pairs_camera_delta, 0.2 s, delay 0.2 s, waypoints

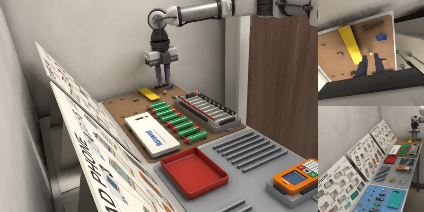R 17 -91 1011, 10 90 42, 90 -26 34, 20. Base. Camera 405, -10 -90 -43

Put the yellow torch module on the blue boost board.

position x=+2 y=+13 z=+6 | base forward=+0 left=+0 turn_left=+0.0
